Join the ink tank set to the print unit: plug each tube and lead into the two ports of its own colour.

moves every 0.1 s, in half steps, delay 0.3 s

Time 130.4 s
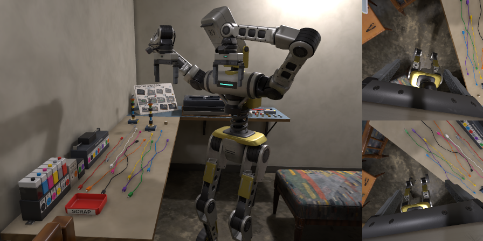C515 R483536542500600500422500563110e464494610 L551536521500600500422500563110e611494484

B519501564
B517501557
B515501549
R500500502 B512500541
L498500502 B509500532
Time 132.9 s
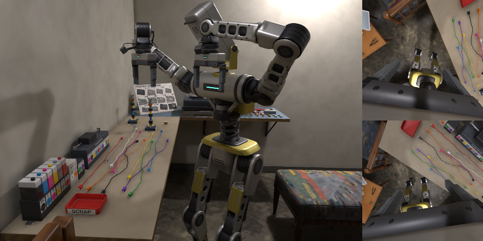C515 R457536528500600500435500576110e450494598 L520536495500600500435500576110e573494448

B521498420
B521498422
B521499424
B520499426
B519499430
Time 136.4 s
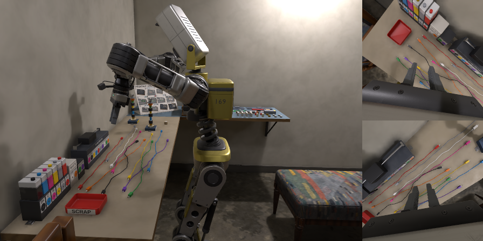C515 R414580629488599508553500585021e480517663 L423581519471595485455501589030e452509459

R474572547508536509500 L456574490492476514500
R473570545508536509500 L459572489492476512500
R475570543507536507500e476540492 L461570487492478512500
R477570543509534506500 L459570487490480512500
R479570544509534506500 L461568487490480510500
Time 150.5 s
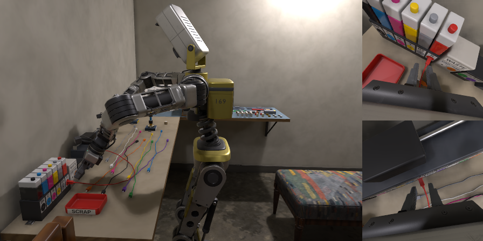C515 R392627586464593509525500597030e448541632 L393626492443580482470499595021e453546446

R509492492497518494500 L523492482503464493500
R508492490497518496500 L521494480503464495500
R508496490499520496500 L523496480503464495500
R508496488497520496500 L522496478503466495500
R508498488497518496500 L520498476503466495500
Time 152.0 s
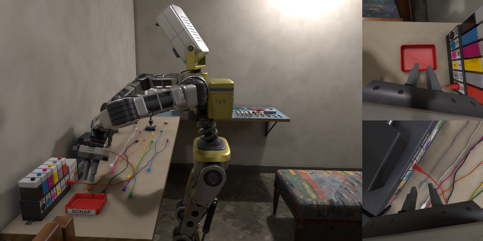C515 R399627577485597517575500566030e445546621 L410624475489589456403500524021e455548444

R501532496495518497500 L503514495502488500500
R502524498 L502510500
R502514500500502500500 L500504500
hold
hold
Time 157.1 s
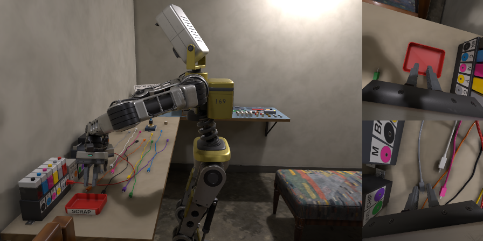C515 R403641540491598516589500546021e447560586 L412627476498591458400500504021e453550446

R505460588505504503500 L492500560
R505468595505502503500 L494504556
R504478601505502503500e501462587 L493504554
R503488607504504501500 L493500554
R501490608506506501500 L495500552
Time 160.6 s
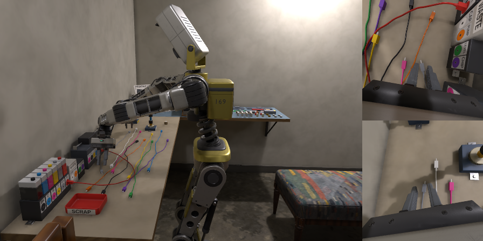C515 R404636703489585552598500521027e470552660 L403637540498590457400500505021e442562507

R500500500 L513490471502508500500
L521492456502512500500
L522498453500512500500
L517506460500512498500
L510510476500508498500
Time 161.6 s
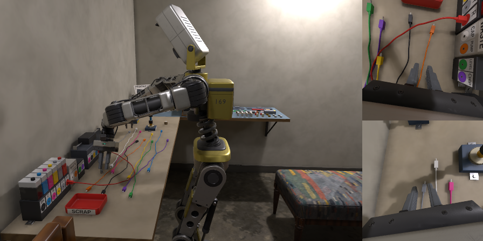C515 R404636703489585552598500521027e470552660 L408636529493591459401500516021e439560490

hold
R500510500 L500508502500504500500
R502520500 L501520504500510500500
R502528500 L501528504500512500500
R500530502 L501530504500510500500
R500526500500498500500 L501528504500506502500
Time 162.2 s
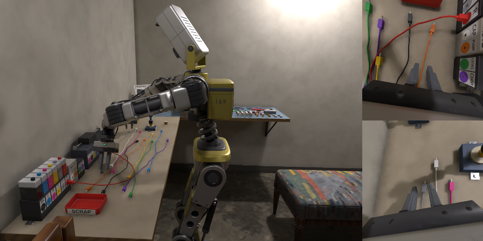C515 R404639703489585552598500521027e470553659 L408639529492591459402500519021e440561491

R500520500 L500520502
R500512500 L500512500
R500506500
hold
hold
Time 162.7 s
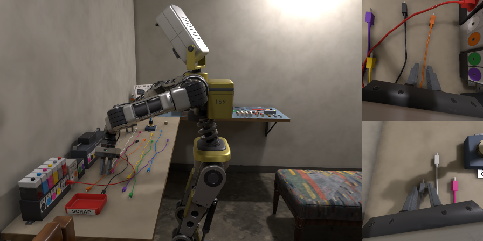C515 R405645703488585552598500522027e468558657 L408645530489591459403499524021e441564493

R500500500500500500473 L500500500500500500479
hold
hold
hold
hold
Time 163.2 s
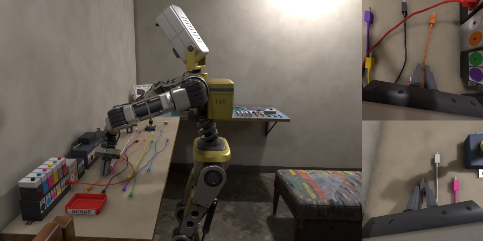C515 R405645703488585552598500522011e468558656 L408645530489591459403499524001e441564493

hold
L502494502500500498520
L503484506
L502466512
L502450514
L501436506
L499436496
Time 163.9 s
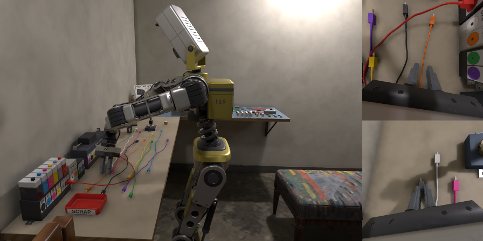C515 R405645703488585552598500522010e468558656 L409641531490591459403500524021e440562493

L498462490
L498494490
L499522492
L499540494498500500500
L500536498
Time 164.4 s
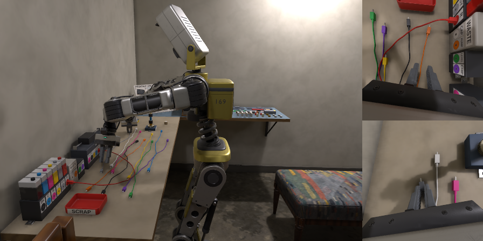C515 R405645703488585552598500522010e468558656 L409629530490591459403500524021e438556489

L500522500
L500510500
hold
hold
hold
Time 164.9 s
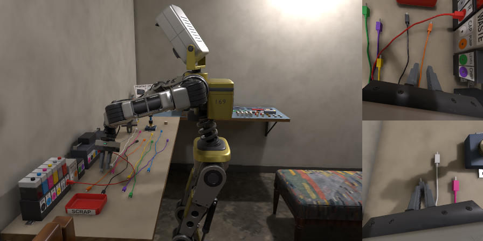C515 R405645703488585552598500522010e468558656 L409637530490590459403500524021e439560491

hold
L497496492500506500500
L493490485500512500500
L489490473500520500500
L485494464500530500500
L483500460502534500500
L483504462502532500500
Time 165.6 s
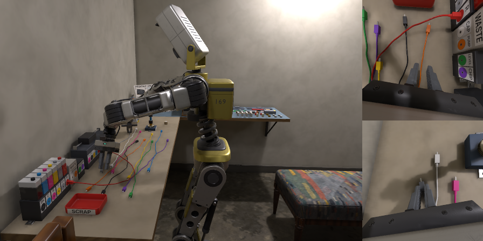C515 R405645703488585552598500522010e468558656 L408635527487590459405500531021e439558486

L490508475500522500500
L496510491500512500500
L500506498
hold
hold
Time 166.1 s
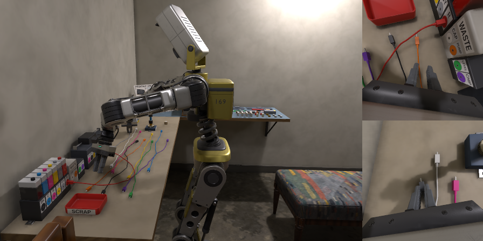C515 R405645703488585552598500522010e468558656 L404636519477591465416500554021e440556477

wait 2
L504494497
L513486492500502500500
L533476482500506500500
L554470472498512500500
L567472466498516500500
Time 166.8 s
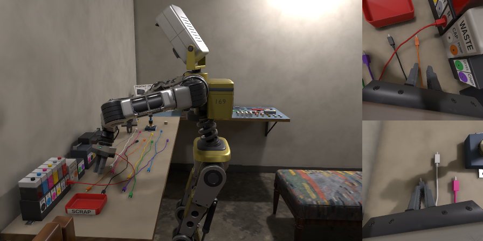C515 R405645703488585552598500522010e468558656 L405635518477591465417500556021e440555475

L571482463500516498500
L555500468500512498500
L534516474498508500500
L513526479498506500500
L499530482500504498500
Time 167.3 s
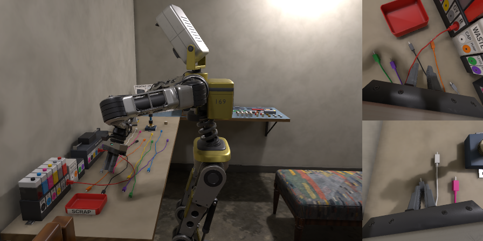C515 R405645703488585552598500522010e468558656 L422630509472591468425500566021e444550461

L493526485
L492516489
L495508493
hold
hold
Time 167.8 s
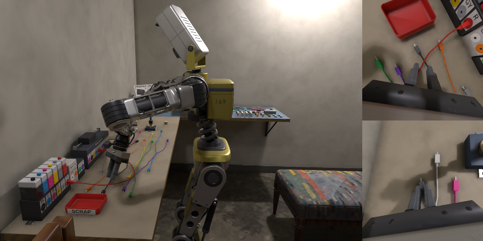C515 R405645703488585552598500522010e468558656 L422636505472591469427501568021e446553459

hold
L499492508500498500500
L499486516500492500500
L496482525500482502500
L493480532500470502500
L494482536500464500500
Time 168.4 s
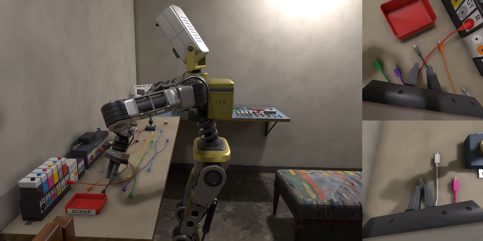C515 R405645703488585552598500522010e468558656 L422636505472591468426501567021e445552460

L494486538500464500500
L493488540500466500500
L493488540500466500500
L495490540500464500500
L497494541500464500500
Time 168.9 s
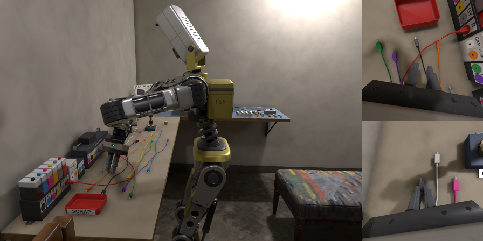C515 R405645703488585552598500522010e468558656 L420631515482591461410500543021e441554471

L495496541500466500500
L493496540500466502500
L495500540500464502500
L496502537500464500500
L496508533500466500500
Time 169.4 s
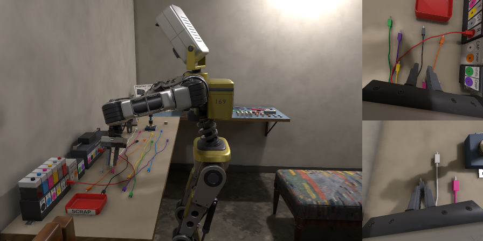C515 R405645703488585552598500522010e468558656 L419629526496590458400500510021e439557484

L499516529500468500500
L502526514500474500500
L504530499500484502500
L506526489
L506518487
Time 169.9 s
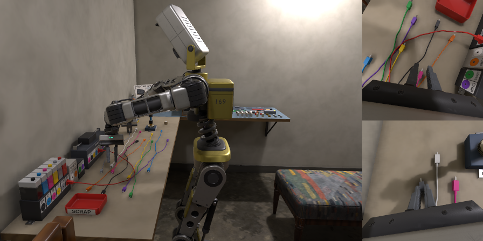C515 R405645703488585552598500522010e468558656 L418631535510590458403500477021e440562495

L505510491502500500500
hold
hold
hold
L494496503498506500500
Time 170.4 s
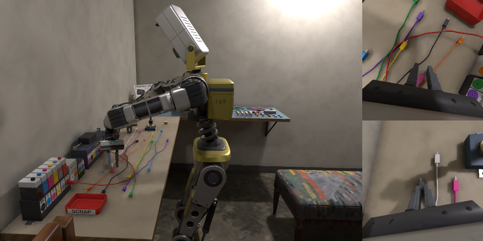C515 R405645703488585552598500522010e468558656 L419637533512591459404500472021e440564492

L489492506498512500500
L483492509500522500500
L480494512500530500500
L476496514500534500500
L476498514500534500500
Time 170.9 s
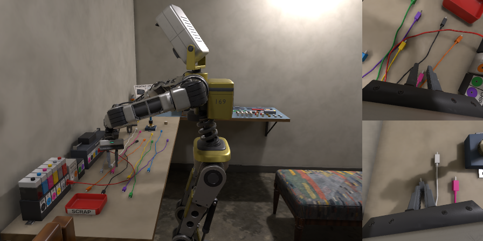C515 R405645703488585552598500522010e468558656 L418636534509590458402500478021e440563494

L478502514500534500500
L480504512500532500500
L485508509500524500500
L492508503500512500500
L498506502
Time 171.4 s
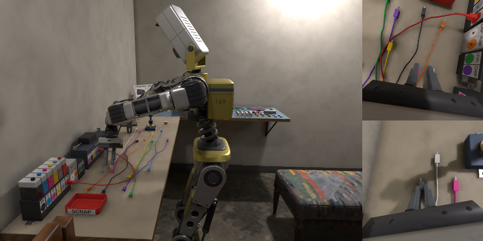C515 R405645703488585552598500522010e468558656 L412635537496590457401500511021e440561498

L500502500500502500500
hold
hold
hold
L494496503500500500506
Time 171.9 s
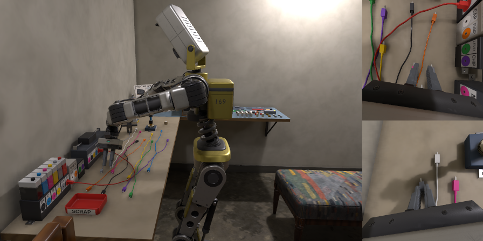C515 R405645703488585552598500522010e468558656 L410637538492590458402500520021e440561499

L485492509
L468494516502500500500
L455500522
L466504516
L487506508
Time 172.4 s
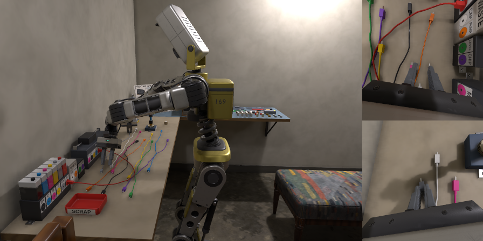C515 R405645703488585552598500522010e468558656 L406636540492591458402500520027e440561502

L496506503
hold
L500500500
hold
hold
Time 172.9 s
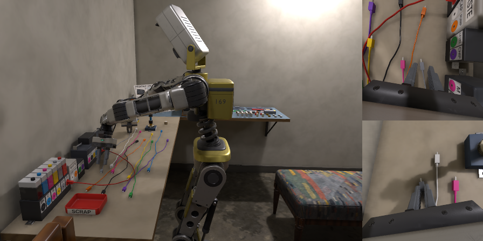C515 R405645703488585552598500522010e468558656 L402637542492591459402500520027e441562507

L500510498
L500520498
L500528500500498500500
L498530500
L500526500
L500520500
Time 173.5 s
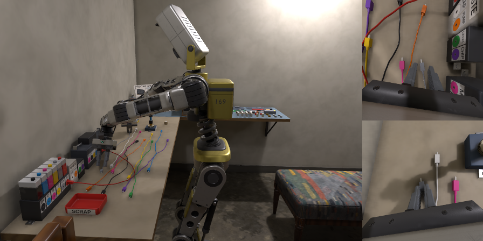C515 R405645703488585552598500522010e468558656 L402640542492591459402500519027e442564509

L498512500500500502500
hold
L500502500
L500500500500500500473
hold
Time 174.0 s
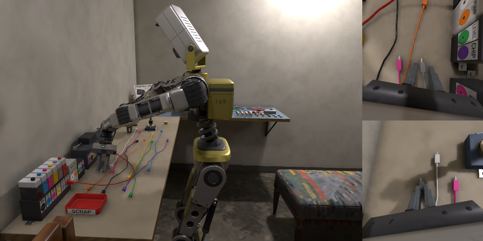C515 R405645703488585552598500522010e468558656 L401645542492591459402499519027e444566511

L500500500
hold
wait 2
R506490499 L506492501
R515480495 L514480501
R528464489500496498500 L528462499500506500500
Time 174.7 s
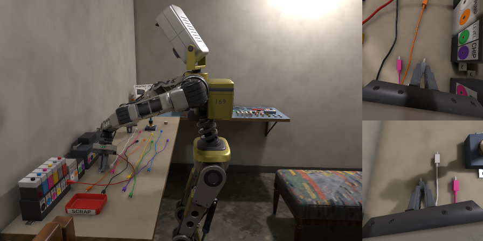C515 R405645703488585552598500522010e468558656 L401645542492591459402499519011e444566511

R539450479500490498500 L540448495500514500500
R546438461500480500500e581446559 L544440484500524498500
R545436443498474500500 L544436476500532498500
R540440426498470500500 L541440466500534498500
R536446414500468500500 L535446457500534498500
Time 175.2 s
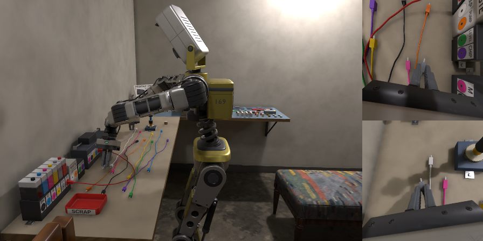C515 R412636699486585551596499527010e481546668 L408636542488591460404499526011e439559499

R530452407500468498500 L530452450500532498500
R523458402500470498500 L525458447498532500500
R518464397500470498500 L519464446498532500500
R516468394500468500500 L515466445500530498500
R514472394500468500500 L510470441500530498500
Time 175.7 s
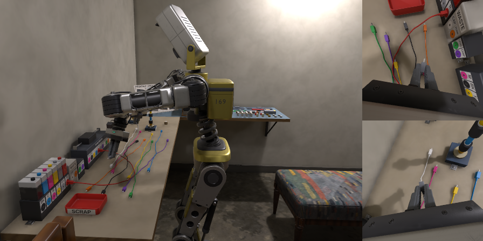C515 R422620677471585545584500554010e499541675 L418620530476591466417499556011e438547479

R511476392500468498500 L508476440498530500500
R505480389500468498500e463490488 L504480440500530500500
R501486390500470500500e448486483 L499484439500530498500
R497490389498470500500 L493490438500530500500
R493494390500468500500 L489494437498530500500
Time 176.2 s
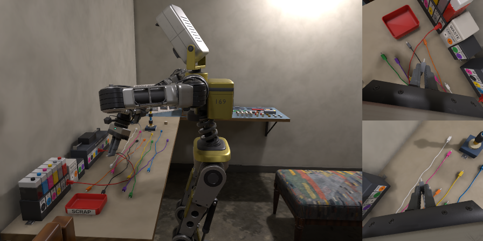C515 R426612648460585535564499577010e496539675 L422612515467591474437500578011e445539458

R486502389500468500500 L483502438498532500500
R479510390498468498500 L475510439500534500500
R468522398500466498500e422502449 L464522443500534500500
R457534406500466500500e425506442 L454532449500536500500
R444548423498468500500 L444546461500538500500
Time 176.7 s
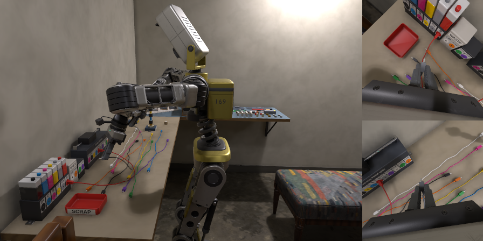C515 R424610617451585521539499592010e476538665 L419611497461591484463500593011e460537438

R435558442498470500500 L434558471500536500500
R429566466500478500500 L428566482498530500500
R428570482500486500500 L428568494498522500500
R436560495498492502500 L437560501500512500500
R448546503 L448546503
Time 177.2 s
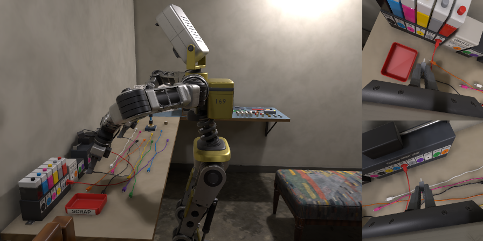C515 R409622595448585506510499600010e460544651 L404623486458591498496500600011e463541435

R461526507 L462526505
R472510505 L472508505
R486502502 L486500502
R496500501 L496500501
hold
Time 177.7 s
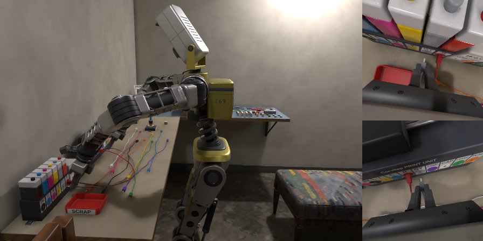C515 R394635594447585503505500600010e456550644 L388635486458591501504500600011e455546443

hold
R497500505 L498500502500502500500
R495500505502500498500 L494500503502502500500
R491500504 L490500502
R488500500 L488500500
R486500500 L486500500
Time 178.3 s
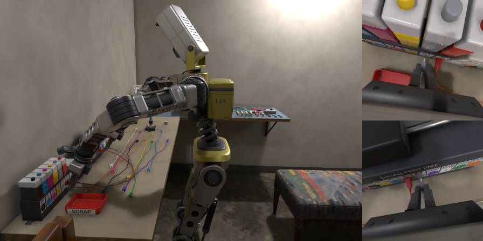C515 R393635595447585503505500600010e455550644 L388635486458591502505500600011e455547444

R482498501 L484500501
R472498501499500504500 L478500500
R464498502499498508500 L470498501499500504500
R456498502500498510500 L464498502499500508500
R448498503 L460500503
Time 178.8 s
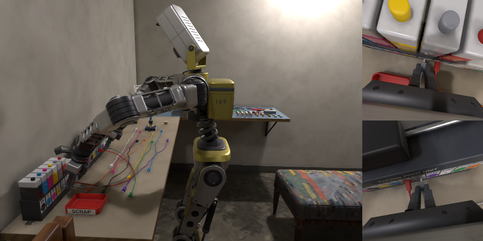C515 R392635595449586503505499600010e454550642 L385635486459591502505500600011e453547446

R441498502500500512500 L456498504502502510500
R438498503 L452498502
hold
L458498503502500510500
L460498503
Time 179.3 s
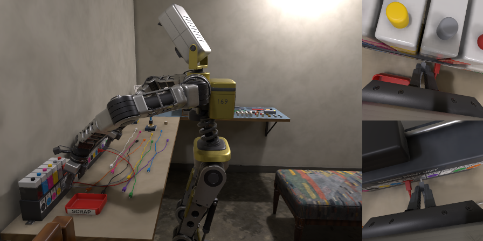C515 R391636595449586504505499600011e454550641 L384635486459591502505501600011e452548447

hold
R443494502 L462498503
R458494501 L468498502501500508500
R474494501498498511500 L478498502501500506500e496492503
R490494500 L486498500501500504500
R504494499499500506500 L494500501500500502500
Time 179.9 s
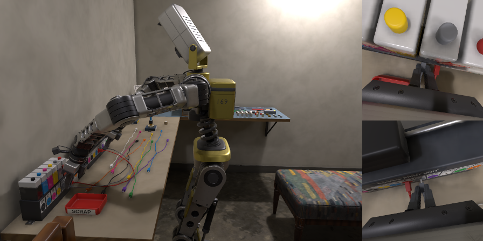C515 R391636595449586504505499600011e454550642 L383636486459591502505500600011e452548447

R512498500500500502500 L498500500
R516500499500500498500 L500500500
R510502500 L500500500500500500500
hold
hold
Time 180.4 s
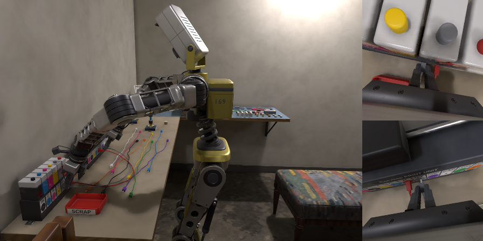C515 R392635594447585503504500600011e455550644 L383636486459591502505500600011e452546447

hold
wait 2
R498500498501500494500
R493498497500500490500e487482484
R489498498499500492500
R488498500
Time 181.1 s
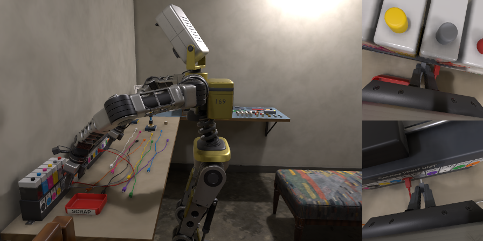C515 R393635595448585503505500600011e455550644 L383636486459591502505500600011e452546447

R486500502
R484500501
R480498502500500502500
R472498501501500506500
R466498502501500508500
